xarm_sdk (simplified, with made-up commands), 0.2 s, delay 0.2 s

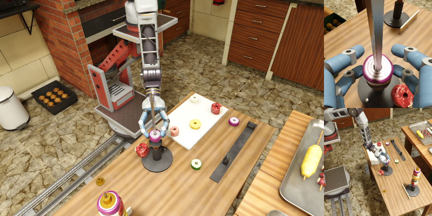R 671 -461 175, 55 -63 -55, -75 -66 0, 39, tips 19 -28 146, 18 28 147, -18 29 146, -18 -29 147. Base. Camera 1068 -861 826, -49 55 -68, 77 63 -4
arm.set_servo_cartesian([670.7, -461.4, 175.2, 179.8, -56.5, -48.8])
arm.set_gripper_position(266)
arm.move_thumb(18.7, -27.6, 146.4)
arm.move_index(18.4, 27.9, 146.6)
arm.move_middle(-18.4, 28.8, 146.5)
arm.move_ring(-18.4, -29.3, 146.7)
base.move(0.0, 0.0, 0.0)

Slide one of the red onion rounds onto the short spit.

arm.set_servo_cartesian([670.2, -461.4, 146.6, 179.9, -56.5, -48.8])
arm.set_gripper_position(269)
arm.move_thumb(18.7, -27.8, 146.5)
arm.move_index(18.4, 28.2, 146.7)
arm.move_middle(-18.4, 7.8, 140.5)
arm.move_ring(-18.4, -7.3, 139.7)
base.move(0.0, -0.1, 0.0)
